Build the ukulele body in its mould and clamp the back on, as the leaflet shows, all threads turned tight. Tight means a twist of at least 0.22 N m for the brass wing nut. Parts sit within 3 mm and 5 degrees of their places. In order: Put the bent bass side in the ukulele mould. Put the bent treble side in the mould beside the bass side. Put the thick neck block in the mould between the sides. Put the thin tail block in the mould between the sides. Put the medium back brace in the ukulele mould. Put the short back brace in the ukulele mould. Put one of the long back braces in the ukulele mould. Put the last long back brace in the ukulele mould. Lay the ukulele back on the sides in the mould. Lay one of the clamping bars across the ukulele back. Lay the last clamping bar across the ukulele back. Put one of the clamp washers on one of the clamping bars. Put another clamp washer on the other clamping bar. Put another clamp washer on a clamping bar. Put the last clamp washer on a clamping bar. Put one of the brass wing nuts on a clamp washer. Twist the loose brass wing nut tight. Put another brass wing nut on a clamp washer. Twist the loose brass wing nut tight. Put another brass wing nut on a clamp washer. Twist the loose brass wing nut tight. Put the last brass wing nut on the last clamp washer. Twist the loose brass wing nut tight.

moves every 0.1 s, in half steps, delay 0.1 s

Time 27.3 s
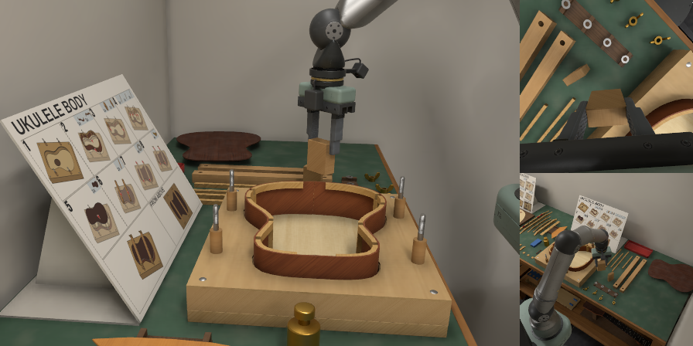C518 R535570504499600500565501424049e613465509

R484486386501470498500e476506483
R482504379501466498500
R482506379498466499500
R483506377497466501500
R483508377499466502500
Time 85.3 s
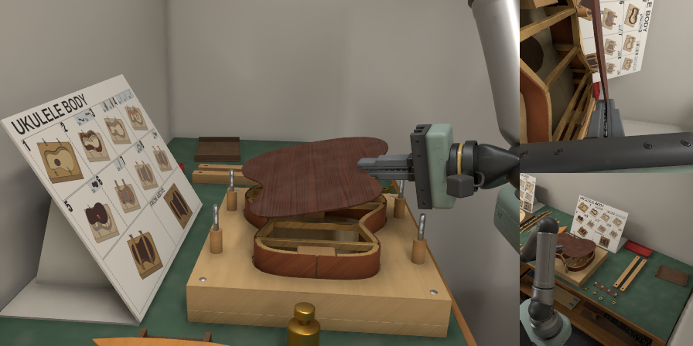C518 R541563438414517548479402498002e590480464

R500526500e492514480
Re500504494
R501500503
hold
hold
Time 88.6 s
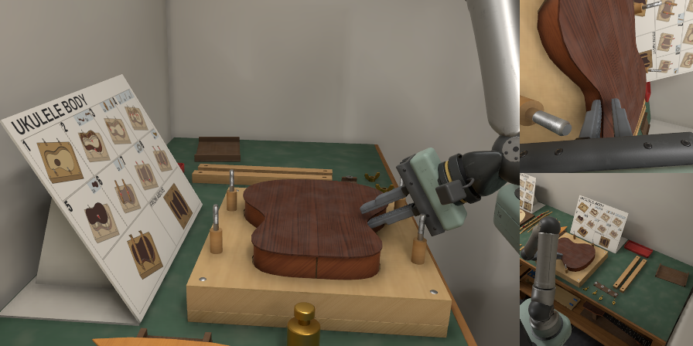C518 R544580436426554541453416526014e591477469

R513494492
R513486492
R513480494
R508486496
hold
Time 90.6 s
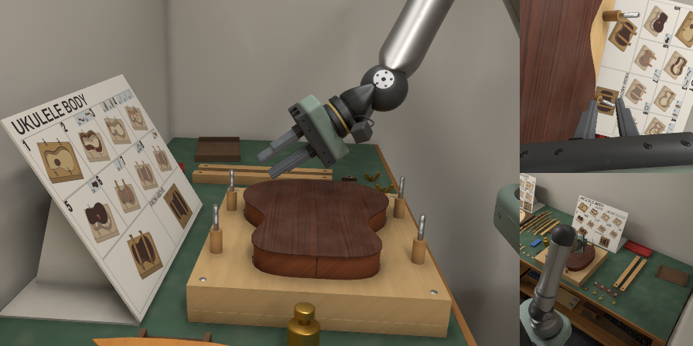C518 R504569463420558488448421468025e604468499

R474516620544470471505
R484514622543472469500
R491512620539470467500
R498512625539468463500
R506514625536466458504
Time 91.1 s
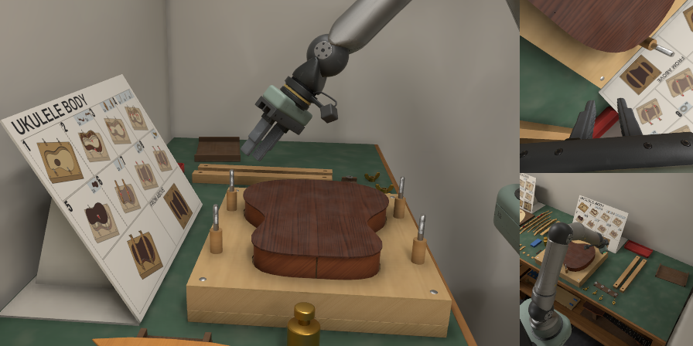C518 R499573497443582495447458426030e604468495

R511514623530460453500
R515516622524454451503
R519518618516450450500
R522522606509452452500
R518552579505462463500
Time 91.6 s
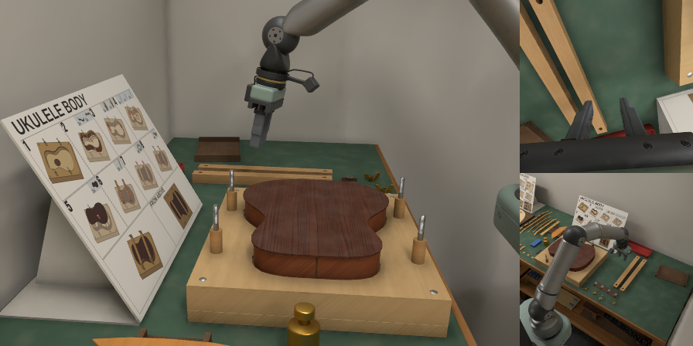C518 R503577530485599500475496403037e591477503

R511580546502476477503
R505576521500488489500
R502554507
R500526500
hold
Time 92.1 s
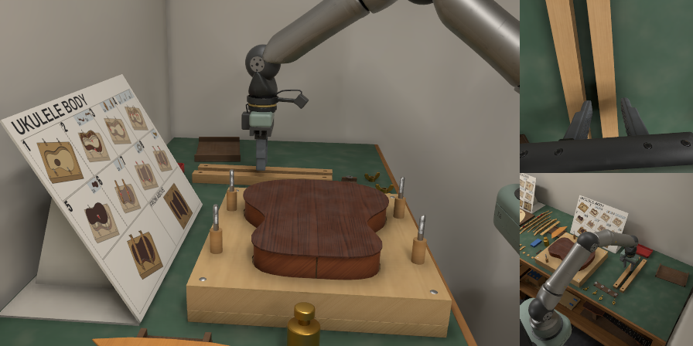C518 R505593539500600500491500400040e580490511

R501500498
hold
hold
hold
R500516500
R500532500
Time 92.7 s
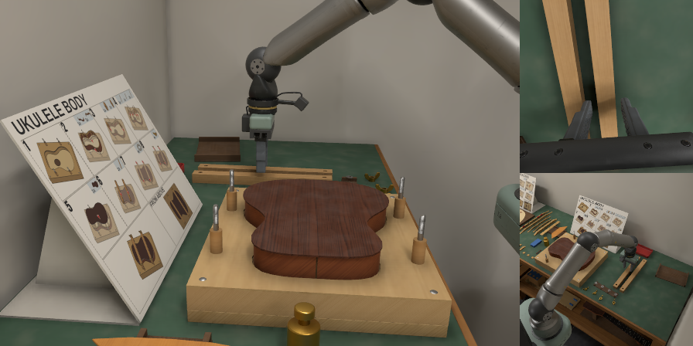C518 R505593539500600500491500400040e579490511

R500538500501500498500
R502534501
R500522500
R500508500500500500460
hold
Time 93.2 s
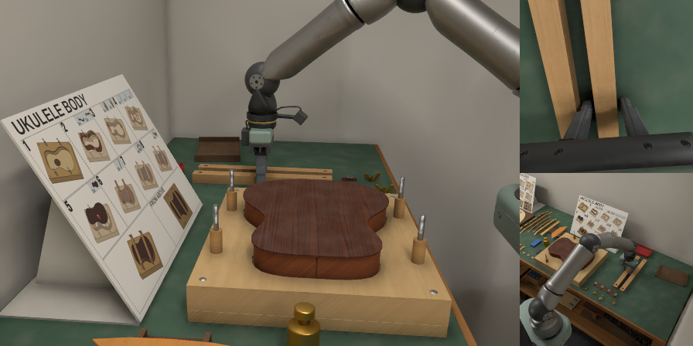C518 R505602539500600500491500400040e577494512

hold
hold
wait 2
R500478500
R500450500
R501416498
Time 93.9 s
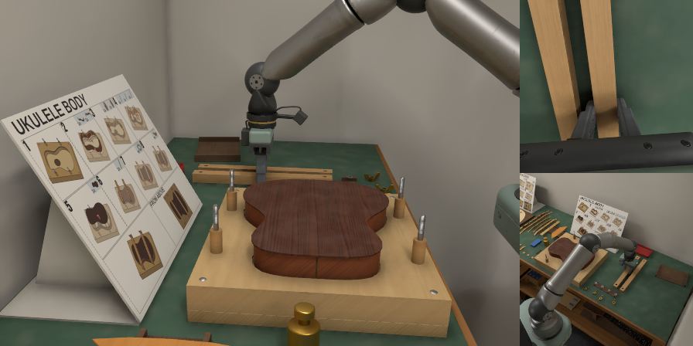C518 R505600539501600500491500400028e577494512

R501392492
R506388466
R512404432
R515438399
R517466381
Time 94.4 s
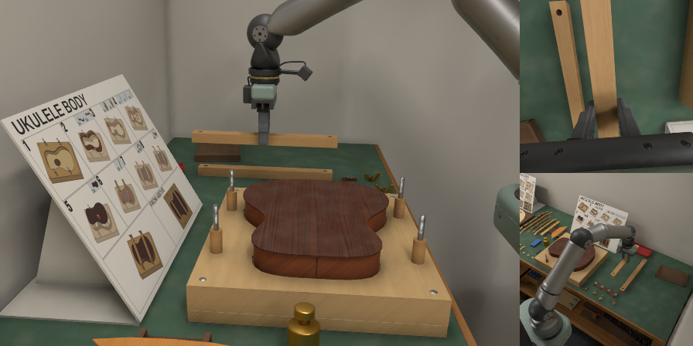C518 R507574531500600500491500400028e586481506

R518480373
R518482373
R520482373
R520484373
R520484373
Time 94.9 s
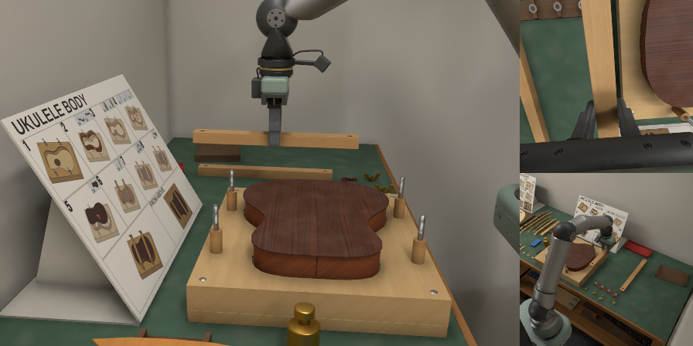C518 R512567497500600500491500400028e594473491

R519482371500500500500
R519482371
R520484373
R518484373
R519482371
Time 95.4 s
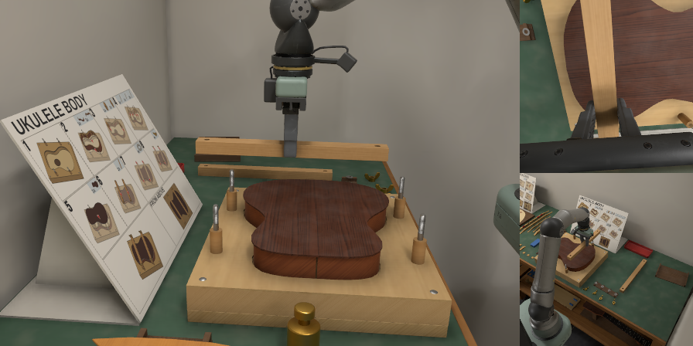C518 R517563462500600501490501400028e599470479

R518482373
R519486375
R517508387
R514530407
R508542448
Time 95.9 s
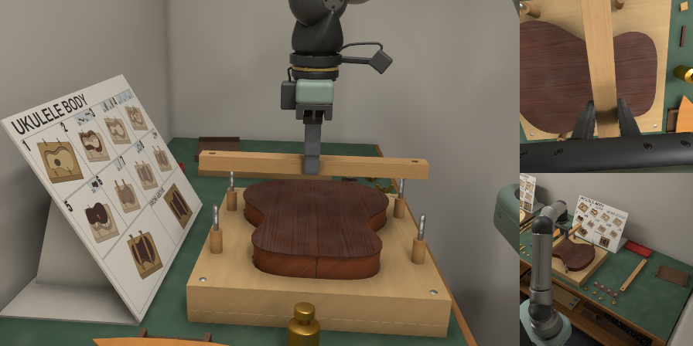C518 R522560427500600501491501400028e598473466

R504544482
R500528500
R499510502
hold
hold
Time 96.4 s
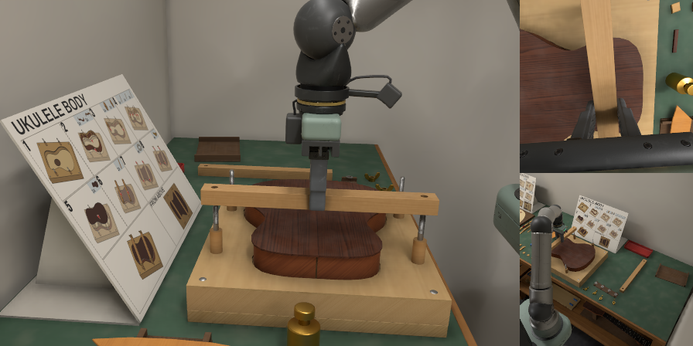C518 R523569420500600500491500400028e596476462

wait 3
R500500500
R500504500
R500508500
R500510500
R502510501
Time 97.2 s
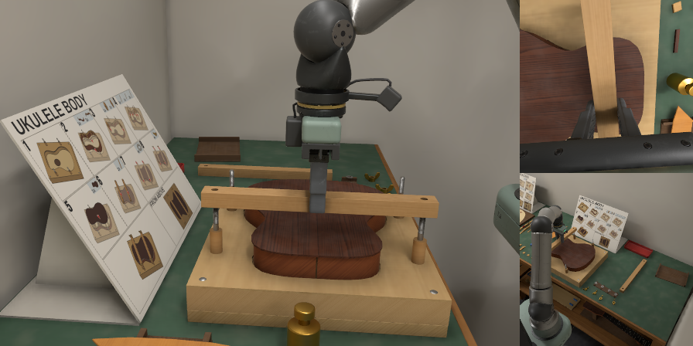C518 R523570421500600500491500400028e595476462

R500510500
R500510500
R500510500
R502510501
R500510500
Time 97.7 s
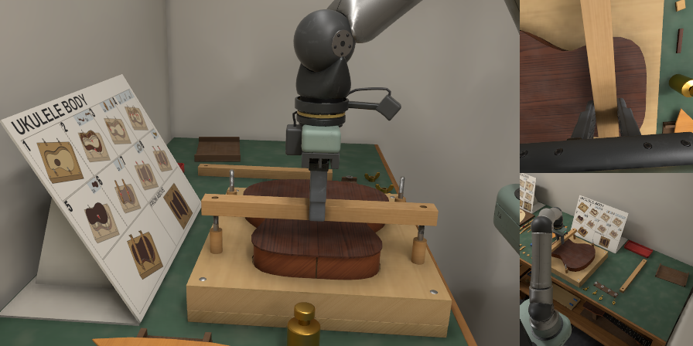C518 R523573421500600500491500400028e594477462

R500510500
R500508500
R500508500
R500508500
R500510500
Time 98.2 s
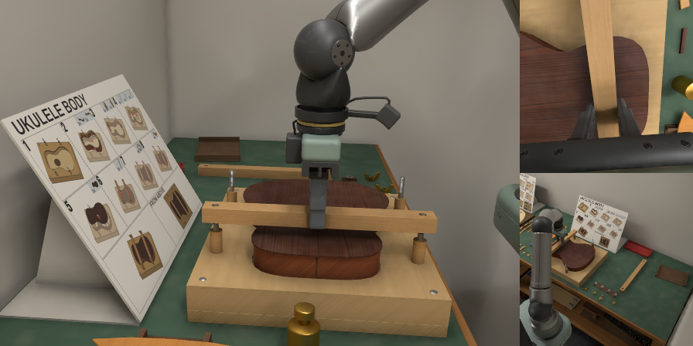C518 R523576421500600500491500400028e594478461

R500510500
R500510500
R500508500
R500510500
R500510500
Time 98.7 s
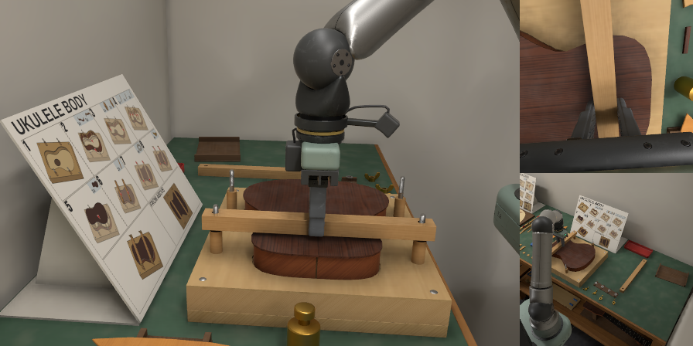C518 R523579420500600500491500400028e593479461

R500508500
hold
hold
R500500500
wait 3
R500500500500500500510
R500500500500500500505
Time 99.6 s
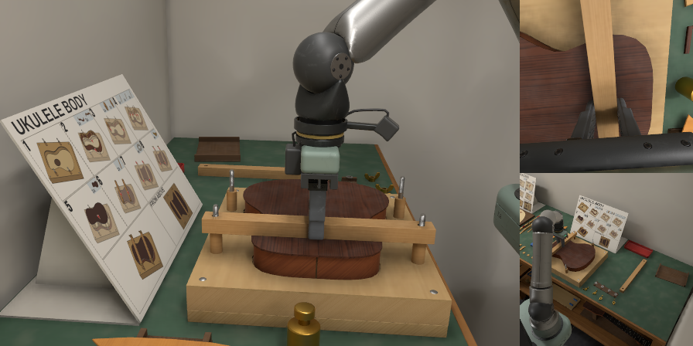C518 R523580420500600500491500400032e592479461

hold
hold
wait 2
R500482500
R501460504
R500434519
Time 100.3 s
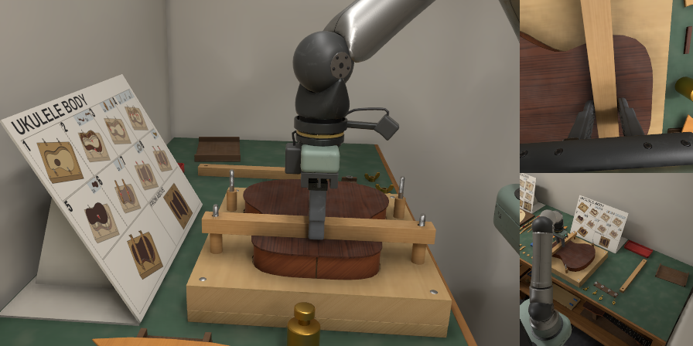C518 R523578420500600500491500400033e593479461

R495420538
R490446575
R487484608500500500500
R484508622
R484512622
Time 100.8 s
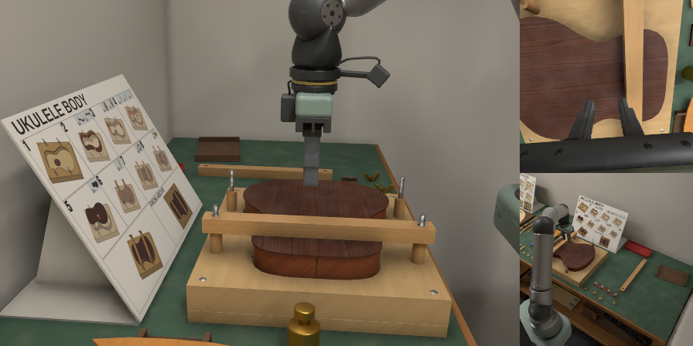C518 R521565436500600500491500400033e598472470

R484514622
R485514624500502500503
R486512622
R486514622
R484514622
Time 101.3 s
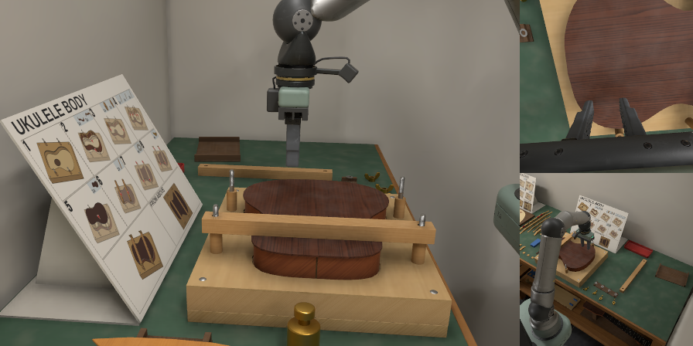C518 R517568470500600500490500401036e598471482

R484514622
R484512622
R484514622
R484514622500500500503
R486514622
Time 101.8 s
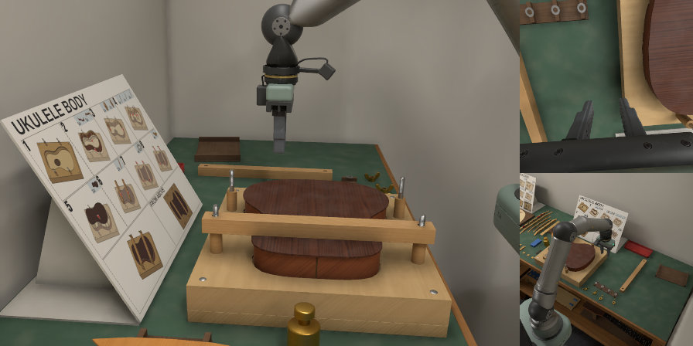C518 R513572504500600500490500401036e594474494

R486514622502502501500
R486514622
R484516622
R484526615
R490554588
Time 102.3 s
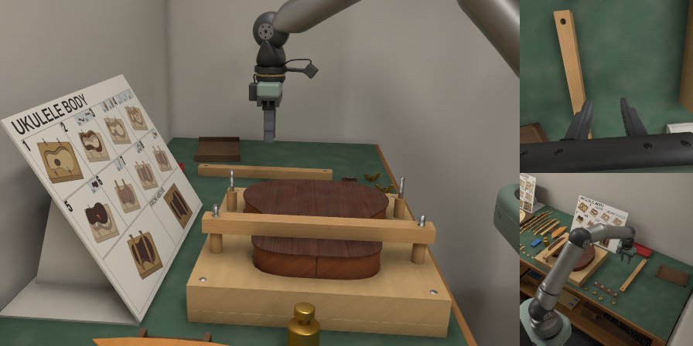C518 R509576538500600500489500401039e587482509

R493580555
R496574524
R498552506
R501526498
hold
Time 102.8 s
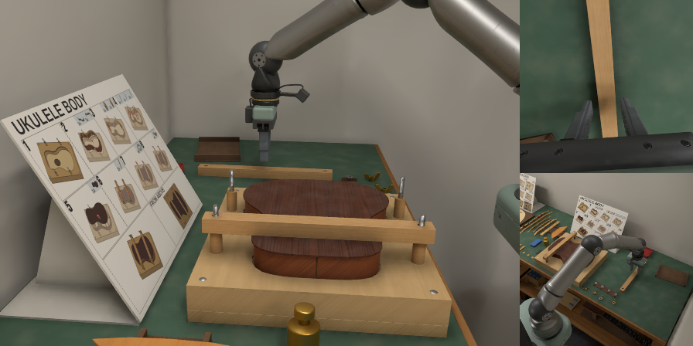C518 R507592552500600500489500401039e580492517

R500500500
hold
hold
R500516500
R500532500
R500538500498500499500
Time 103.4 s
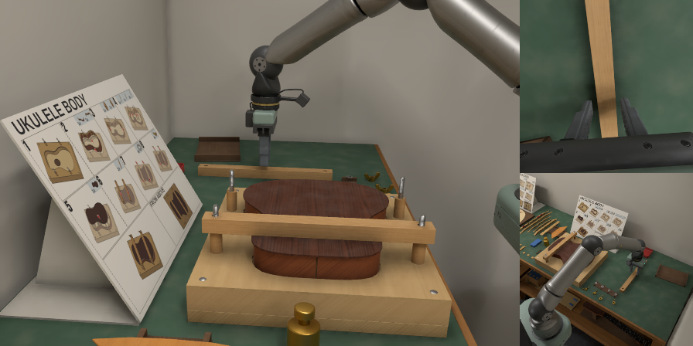C518 R507594552500600501489501401039e579493517

R500534500
R500522500
R501508498500500500462
hold
R500500500
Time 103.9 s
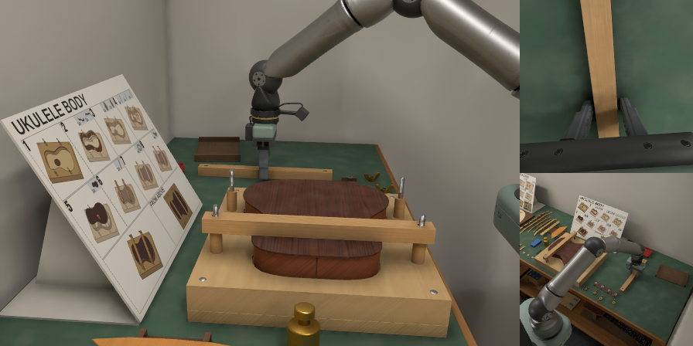C518 R507602552500600500489500401031e577496519

hold
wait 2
R500480500
R501458498
R502428488
R506412472
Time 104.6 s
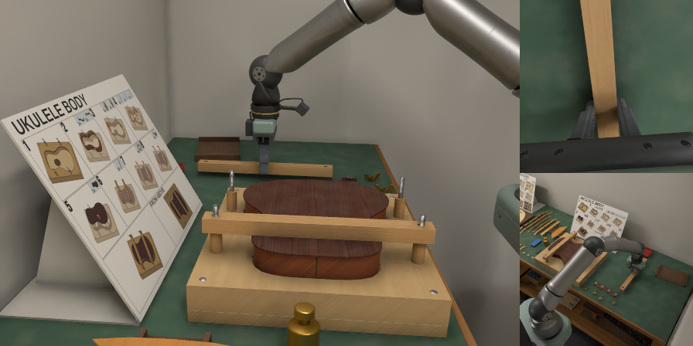C518 R507597551500600500489500401028e579494518

R513422439
R521444407
R525460390
R526468386
R526472386
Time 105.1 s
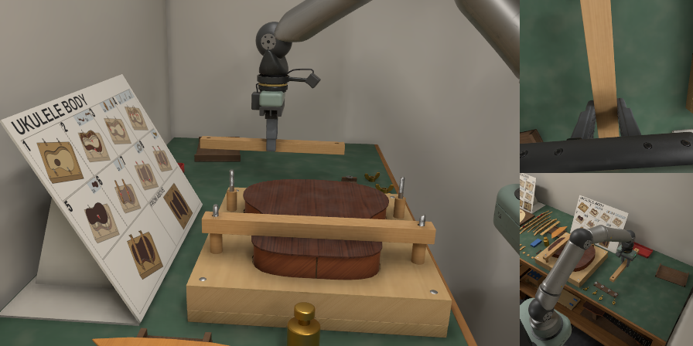C518 R511579532500600500489500401028e588480506

R524472385
R524472385500498500500
R526472386
R526472386
R526472386
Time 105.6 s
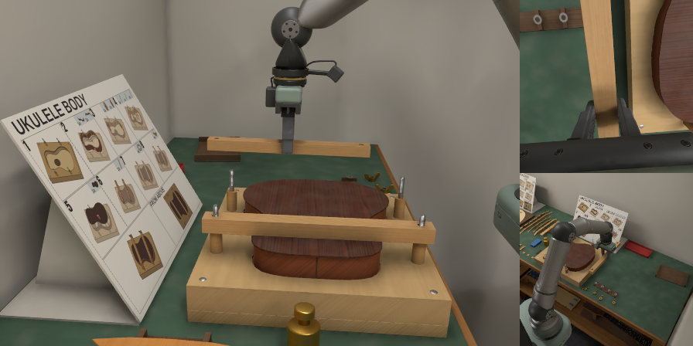C518 R518572501500600500490500401028e598471492

R524472385
R524474387
R524478392500498500500
R522488404
R513510439
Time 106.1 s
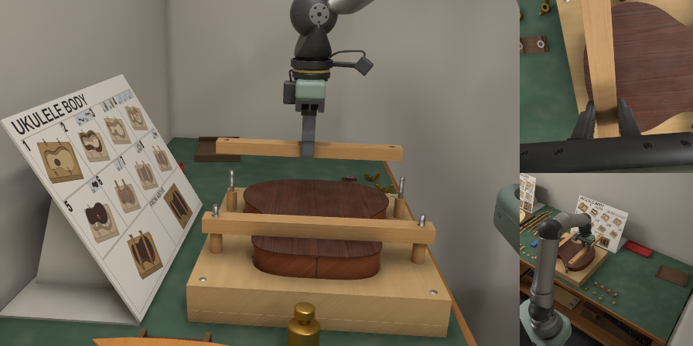C518 R525565470500600500490500400028e606466482

R504530476
R501524498
hold
hold
R500500500
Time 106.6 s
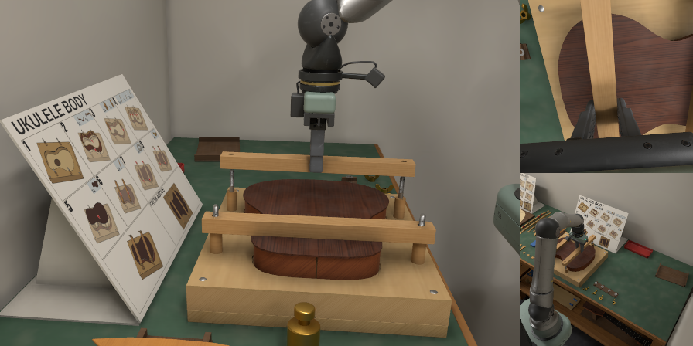C518 R527569462500600500491500400028e605467479

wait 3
R500502500
R500504500
R502508501
R502510501
R500510500
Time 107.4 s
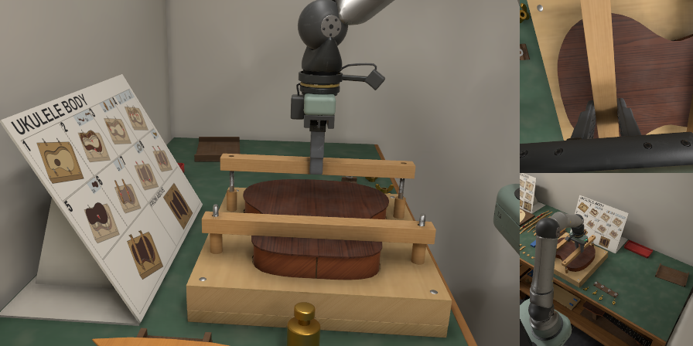C518 R527570462500600500491500400028e604467479

R500510500
R500508500
R500508500
R500510500
R500510500
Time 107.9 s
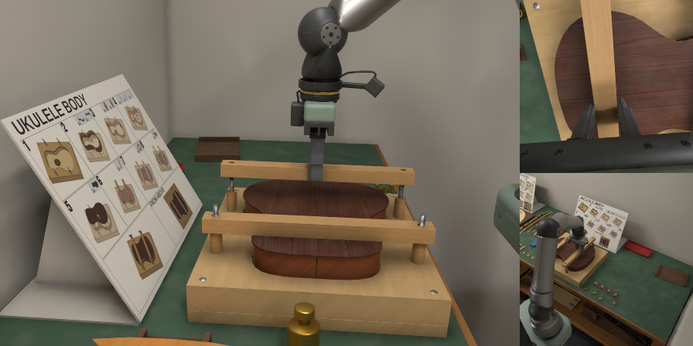C518 R527573462500600500491500400028e603468479

R500508500
R500508500
R500510500
R500510500
R500510500
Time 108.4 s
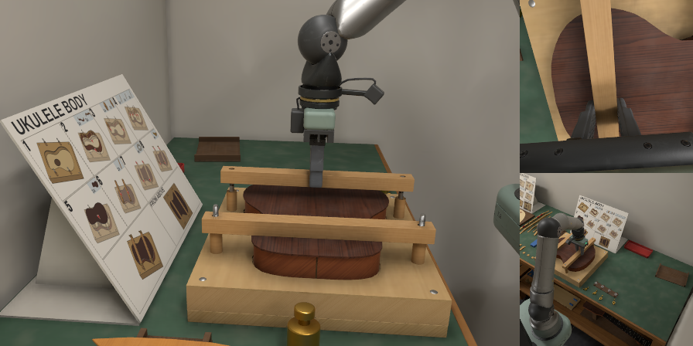C518 R527576462500600500491500400028e602469479

R500510500
R500510500
R500508500
R500508500
R500510500
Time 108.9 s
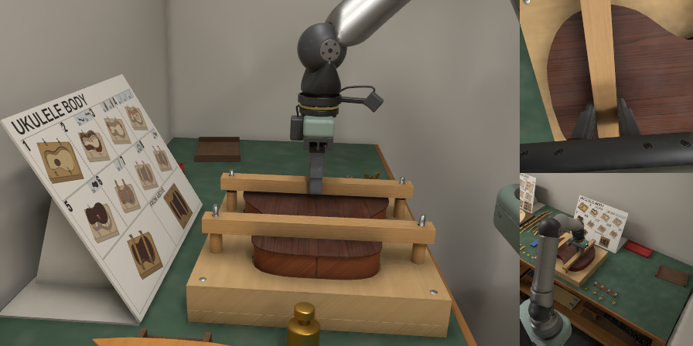C518 R527578462500600500491500400028e600469479

R500508500
hold
hold
R500500500
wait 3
R500500500500500500510
R500500500500500500505
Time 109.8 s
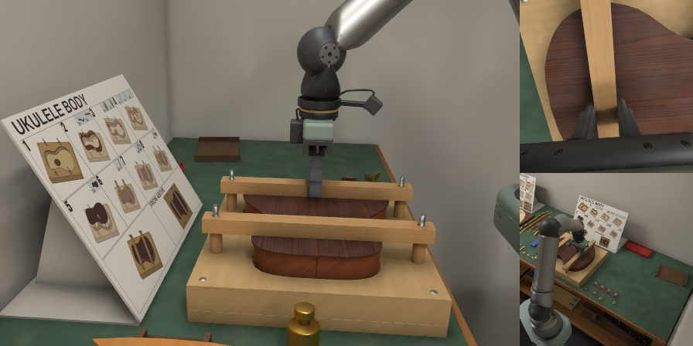C518 R527580462500600500491500400028e600470479

hold
hold
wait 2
R500482500
R502458501
R507426509
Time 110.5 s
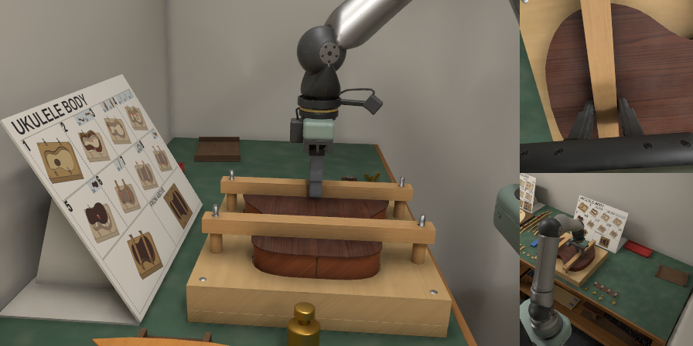C518 R527578462500600500491500400033e600469479

R513412524
R531454556
R547510587501502498497
R554546598
R555558596
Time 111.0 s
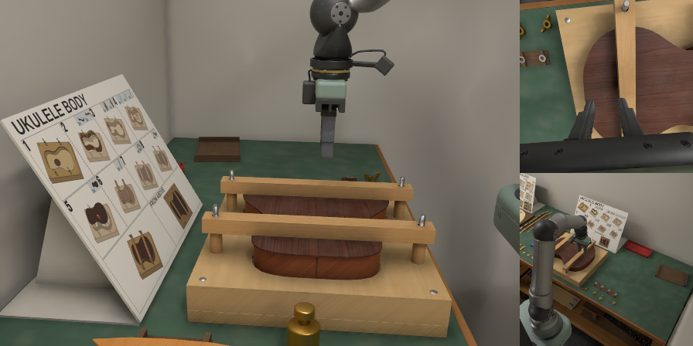C518 R534566473500600500490500400030e612463484

R553564594500502500500
R553564594
R551564589500502500500
R544564578500502500497
R527558548
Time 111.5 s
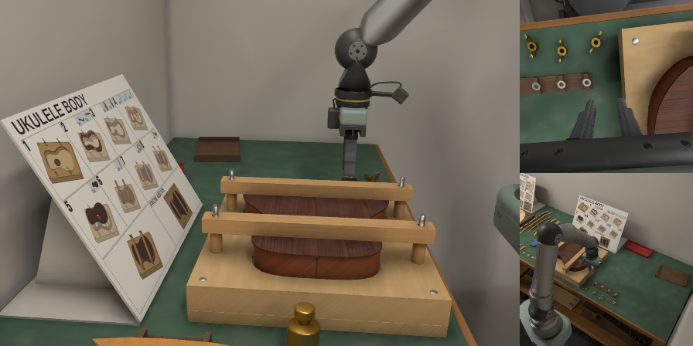C518 R548583499500600500489500401030e614463491

R510546519
R501526503
hold
R500500500
hold
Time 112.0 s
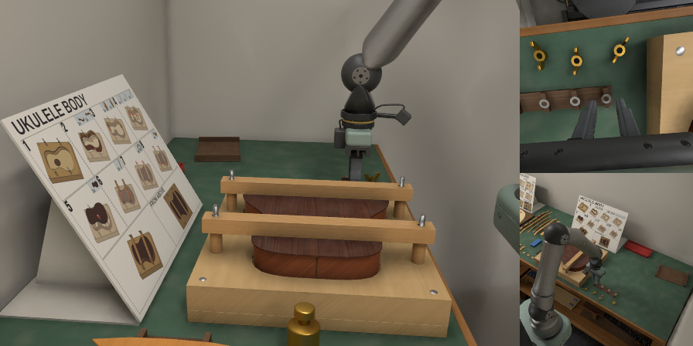C518 R552593505500600500488500401027e609465494

hold
R500512500
R500524500
R498528499
R498526499
R500516500
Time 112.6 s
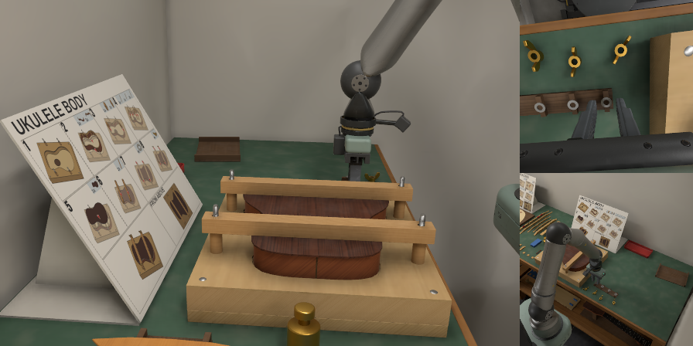C518 R552597505500600500488500401027e605467494

R500506500500500500485
R500500500
hold
hold
R500500500500500500495
R500500500500500500504
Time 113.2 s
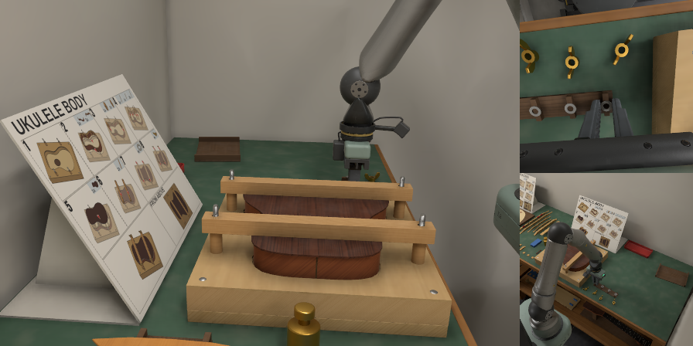C518 R552599505500600500488500401015e604467495

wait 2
R500480500
R496458499
R477436492
R450426484500496500500
R420438473500494500500
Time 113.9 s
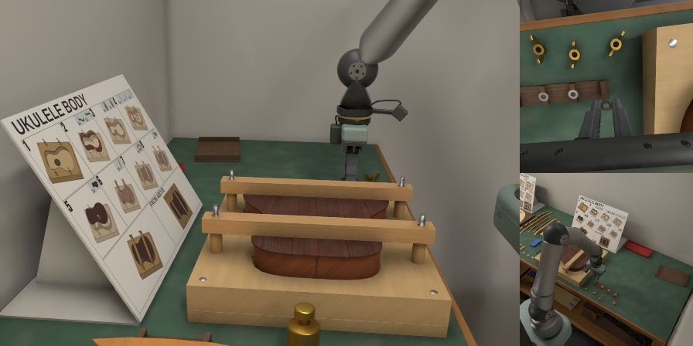C518 R548589504500600500489500401015e609465493

R398456463500494500500
R387466459501494498500
R389466460500494500500
R389466460499494502500
R389466460499494502500
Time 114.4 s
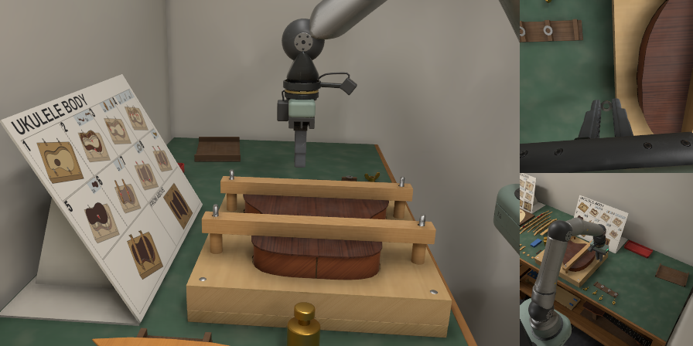C518 R520577494501600500494500400015e599470490

R392468463500494500500
R401470467500494500500
R425478473499494502500
R449484482
R476492491
